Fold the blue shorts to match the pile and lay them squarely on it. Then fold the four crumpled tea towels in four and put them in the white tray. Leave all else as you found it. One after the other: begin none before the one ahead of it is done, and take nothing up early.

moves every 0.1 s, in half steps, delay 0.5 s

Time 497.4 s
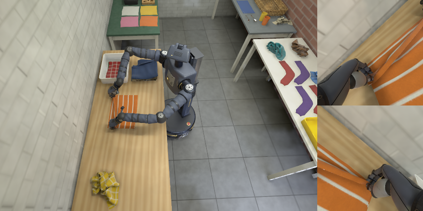C558 R387849498505600500400505494000t517547621i523561626m504560626r487553622l472554609e431772573 L403849417505600499600495494000t516447623i521432625m504435625r488441620l473435609e504794408

R500500500500500504500t498465504i500521500m500515500r500520499l501521499 Lt499551501i500476500m500477500l499479498
Rt499477502m500514501 L502500501501500503500t499534499i500485500l501489497
R502500501501500503500t500491500i500505500r500506499l501508498 L502500501501500503500i500495499m500493500r500494499l501494498
R502500501500500504500t500499500m500504500r500503500l501503499 L502500501500500504500t500503499m500498500l501498499
R502498501500500504500
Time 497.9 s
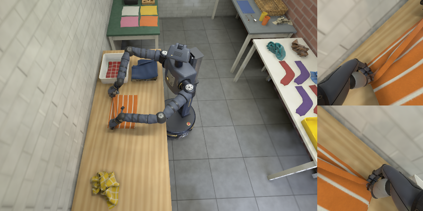C558 R387849498503600500400503494006t516542621i521562625m504564625r487562623l471565611e431772573 L403849417503600500600496494012t516455624i521429625m504428625r488430623l472423611e505795407

R500500500500500504500 L503500499501500503500
R500500500 L502500501501500503500l500501500
R503500499501500503500 L500500500500500504500l500499500
R503500499500500504500 L500500500500500504500l500499500
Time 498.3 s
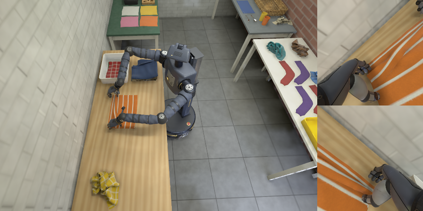C558 R387849498500600500400500494053t515513624i521581625m504580626r487580622l472582609e431772573 L403849417501600500600499494073t515497625i521409625m504409625r488410622l472408608e506795406

L503500499
R500500500498500504500 L503498499501500503500
L502498501500500504500
R502500501501500503500 L502500501500500504500
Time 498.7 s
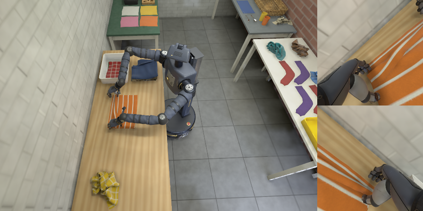C558 R387849498498600500400498494052t515513625i521580625m504580625r487581622l473583609e431772573 L403849417499600500600501494072t515497624i521409625m504409625r488409622l472408608e507796405

R502500501500500504500e502492496 Le506496496
Re501492498 L500500500501500503500
R500498500500500504500 L500498500500500504500
L503500499500500504500
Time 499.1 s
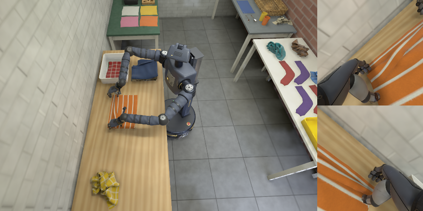C558 R387849498495600500400495494052t515513625i521580625m504580625r487581622l473583609e431772573 L404849417496600500600504494072t515497624i521409625m504409625r488409622l472407608e509796404

R502502501501500503500 L503500499500500504500
R500500500500500504500
L502500501501500503500
R502500501
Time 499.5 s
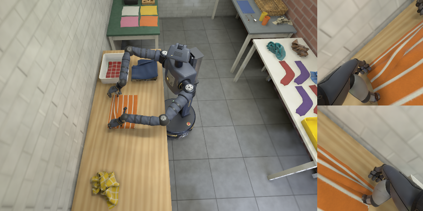C558 R387849498493600500400493494052t515513625i521580625m504580625r487581622l473583609e431771573 L404849417493600500600507494072t515497624i521409625m504409625r488409622l472407608e510796403

hold
hold
hold
R500504496
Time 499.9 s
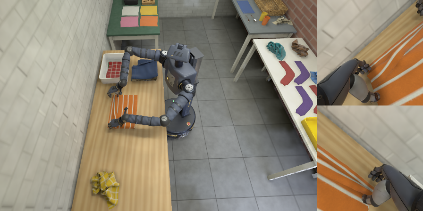C558 R387849498490599500401490494052t515513625i521580625m504580625r487581622l473583609e431771573 L404849417491600500599509494072t515497624i521409625m504409625r488409622l472407608e511796402

R500508491
R500508491
R498506495
R496504498
R495502497
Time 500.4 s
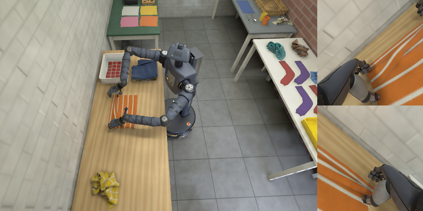C558 R387849498490599500401490494052t515513625i521580625m504580625r487581622l473583609e431771572 L404849417490600501599510494072t515497624i521409625m504409625r488409622l472407608e511796402

R490500497
R489500499
R488498501
R489498499
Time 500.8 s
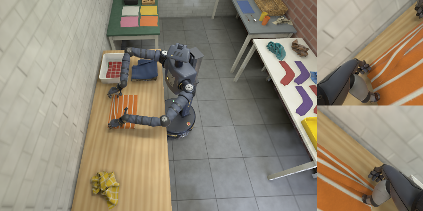C558 R387851496490599500401490494052t515513625i521580625m504580625r487581622l473583609e431772571 L404849417490600501599510494072t515497624i521409625m504409625r488409622l472407608e511796402

R487496498
R487496500
R487496500
R485496499
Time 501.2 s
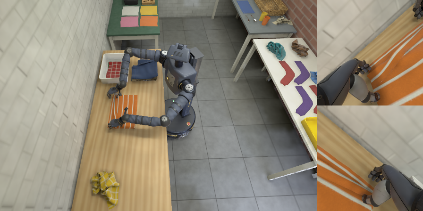C558 R385851496490599500401490494052t515513625i521580625m504580625r487581622l473583609e431773570 L404849417490600501599510494072t515497624i521409625m504409625r488409622l472407608e511796402

R482496500
R482496500
R482498500
R482502500
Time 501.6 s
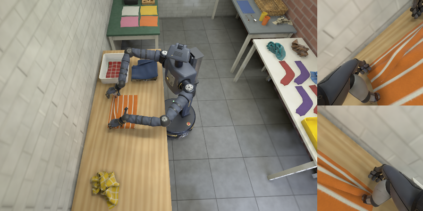C558 R382850496490599500401490494052t515513625i521580625m504580625r487581622l473583609e431773570 L404849417490600501599510494072t515497624i521409625m504409625r488409622l472407608e511796402

R482504500
R485504499
R491502500
hold
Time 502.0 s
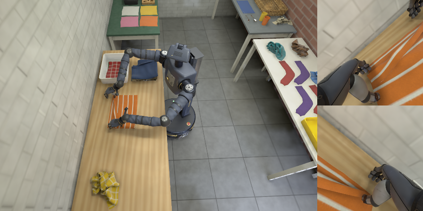C558 R379849496490599500401490494052t515513625i521580625m504580625r487581622l473583609e431773569 L404849417490600501599510494072t515497624i521409625m504409625r488409622l472407608e511796402

R500500500t501500500
hold
hold
R494502499
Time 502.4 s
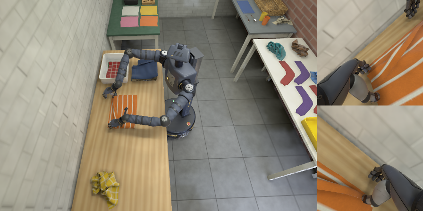C558 R375850495490599500401490494052t515513625i521580625m504580625r487581622l473583609e431775568 L404849417490600501599510494072t515497624i521409625m504409625r488409622l472407608e511796402

R489502499e501496494
R485500499
R485498499
R484500501
R484500501
R485500499
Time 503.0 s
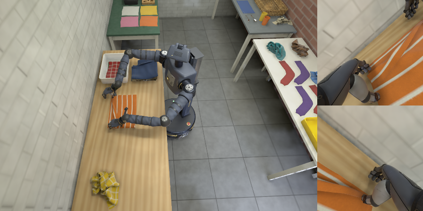C558 R373850495490599500401490494052t515513625i521580625m504580625r487581622l473583609e431775567 L404849417490600501599510494072t515497624i521409625m504409625r488409622l472407608e511796402

R487500498
R491498500
Rt499500500
hold
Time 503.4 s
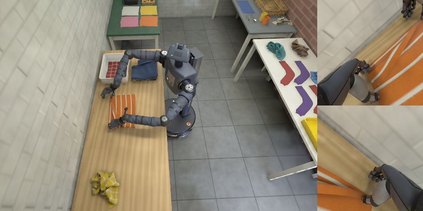C558 R370850495490599500401490494052t516513625i521580625m504580625r487581622l473583609e431775566 L404849417490600501599510494072t515497624i521409625m504409625r488409622l472407608e511796402

hold
R502490496
R503480490
R507470481
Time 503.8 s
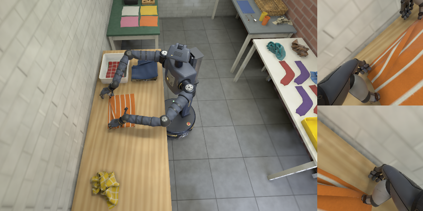C558 R368850495490599500401490494053t515513625i521580625m504580625r487581622l473583609e430776565 L404849417490600501599510494072t515497624i521409625m504409625r488409622l472407608e511796402

R513468473
R523474467
R530482466e504484479
R535488466e504482478
R537492467
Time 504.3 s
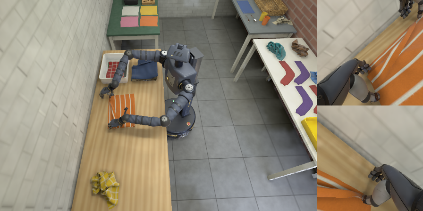C558 R369846492490599500401490494053t515513625i521580625m504580625r487581622l473583609e431774565 L404849417490600501599510494072t515497624i521409625m504409625r488409622l472407608e511796402

R539496466
R538498465
R536502464
R536506464
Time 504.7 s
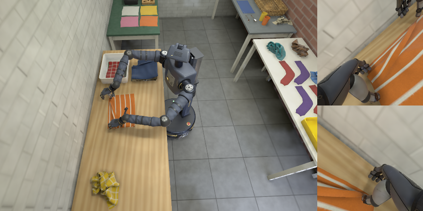C558 R375842486490599500401490494053t515513625i521580625m504580625r487581622l473583609e431771560 L404849417490600501599510494072t515497624i521409625m504409625r488409622l472407608e511796402

R533510465
R531514464e506500465
R524522465e505510462
R515528470e504518469
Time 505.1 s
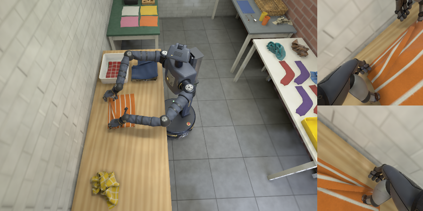C558 R383842479490599500401490494053t515513625i521580625m504580625r487581622l473583609e432770555 L404849417490600501599510494072t515497624i521409625m504409625r488409622l472407608e511796402

R508532479e504518475
R501526489e502516487
R493514496e500512496
R487504498
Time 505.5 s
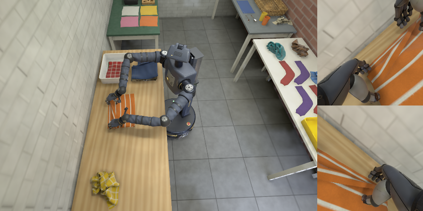C558 R390845471489599500401489494053t515513625i521580625m504580625r487581622l473583609e433772548 L404849417490600501599510494072t515497624i521409625m504409625r488409622l472407608e511796402

R482500500
R480500499
R478500500
R478500500
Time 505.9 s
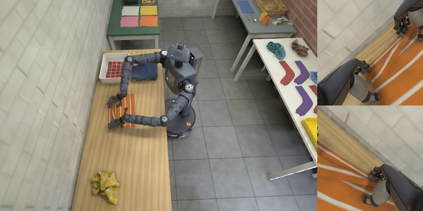C558 R389850468490599500401490494053t515513625i521580625m504580625r487581622l473583609e433775544 L404849417490600501599510494072t515497624i521409625m504409625r488409622l472407608e511796402

R478498500
R476498499
R476498499499500502500
R478498500
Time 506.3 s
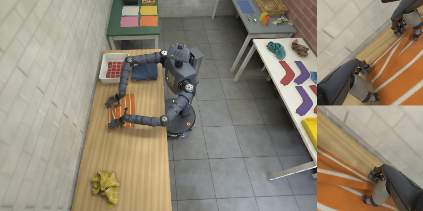C558 R386850468490599500401490494053t515513625i521580625m504580625r487581622l473583609e433777543 L404849417490600501599510494072t515497624i521409625m504409625r488409622l472407608e511796402

R478498500
R478498500
R479498498
R477500497
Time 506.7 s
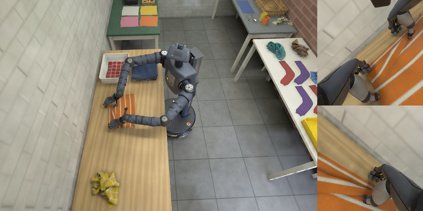C558 R381850468489599500401489494053t515513625i521580625m504580625r487581622l473583609e434778543 L404849417490600501599510494072t515497624i521409625m504409625r488409622l472407608e511796402

R476500499
R478500500
R479500501
R480500499e505500489
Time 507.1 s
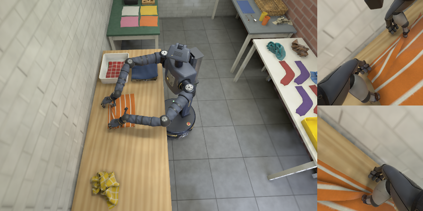C558 R376850467489599500401489494053t515513625i521580625m504580625r487581622l473583609e434780541 L404849417490600501599510494072t515497624i521409625m504409625r488409622l472407608e511796402

hold
R496498500
hold
hold
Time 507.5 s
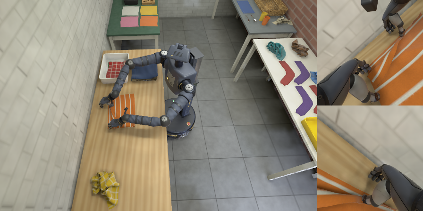C558 R370850467489599500401489494053t515513625i521580625m504580625r487581622l473583609e434782539 L404849417490600501599510494072t515497624i521409625m504409625r488409622l472407608e511796402

hold
hold
R500498500t500499500i500501500m500501500r500501500l500501500 L500498500t500498500i500502500m500501500l500501500
R500488500t500491500i500509500m500510500r500509500l500508500 L502488501t500490500i500510500m500509500r500509500l500509501
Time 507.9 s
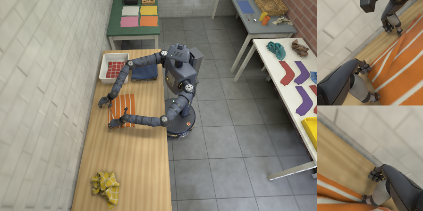C558 R369850467489599499401489494053t515513625i521580625m504580625r487581622l473583609e435781538 L404849417490600501599510494072t515497624i521409625m504409625r488409622l472407608e511797402

R500476500t500490500i500510500m500511500r500510500l500509499 L504476502t500487500i500513500m500512500r500512500l500511501
R502464501500498500500 L509466500t500488500i500513500m500512500r500512500l500515501
R502458501499494502500l500502499 L513464500499502502500t500489500i500512500m500512500r500512500l500513500
R502466505498486508500 L520474501500502504500t500491500i500512500m500512500r500512500l500513500
R500480513498480513500 L527488504500502504500t499491500i500512500m500512500r500512500l500512500
R500488522496478512500 L535496506500502504500t500491500i500505500m500511500l500505500e535494475
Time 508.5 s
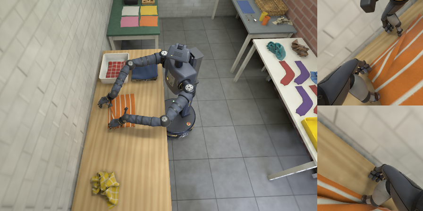C558 R369848467489599500401489494062t515509625i521585625m504585625r487586622l472588609e435780539 L404847417490600501599510494062t515492624i521415625m504414625r488413622l472413609e512795401

R501492525496478512500 L540496509502504505500t500491500i500505500m500505500r500506500l500504500e540494473
R502492528496478512500 L545496509t500497500i500503500m500504500r500504500
R504494529496478512500 L547500510501502503500t500499500i500501500m500501500
R502498528496478512500 L545500509500502504500t500494498i500503499m500503499
